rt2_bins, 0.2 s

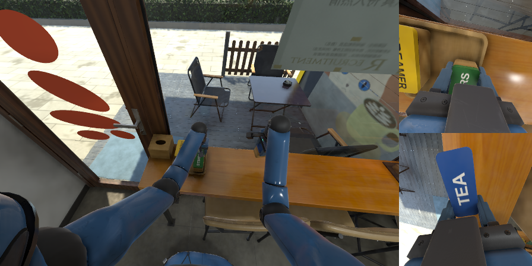R 610 -239 1121, 24 -1 -97, -95 -22 -23, 48. L 651 72 993, 15 0 -99, 2 -100 0, 54. Base. Camera 110 10 1741, 68 8 -73, 12 -99 0

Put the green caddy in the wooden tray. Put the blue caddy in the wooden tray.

0 128 128 128 128 128 128 151 128 128 124 128 128 128 135 128 128 128
